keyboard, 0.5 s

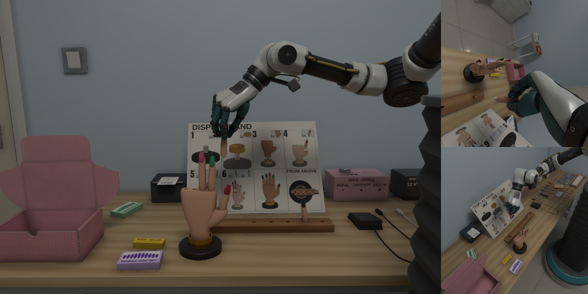R 10 121 837, -27 91 32, -77 0 -63, 7, tips 16 33 125, 24 54 125, 6 57 126, -10 40 63, -21 39 57. Base. Camera 387, 0 18 98, 100 2 0

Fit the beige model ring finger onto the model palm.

> a24 s13 e26 x7
